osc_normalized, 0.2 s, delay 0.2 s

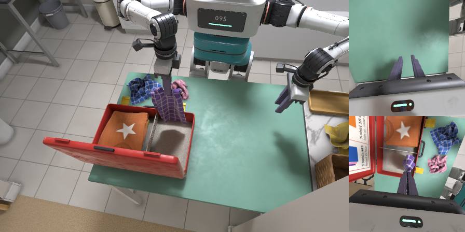R 537 -117 287, 13 -4 -99, -99 -11 -12, 3. L 416 303 152, 2 -13 -99, -99 -11 0, 30. Base. Camera 979 109 932, -46 -23 -86, -29 95 -9

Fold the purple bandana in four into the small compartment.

[0.005, 0.002, -0.084, 0.004, 0.008, -0.006, 1.00, 0.000, 0.000, 0.000, 0.000, 0.000, 0.000, 0.53, 0.000, 0.000, 0.000]
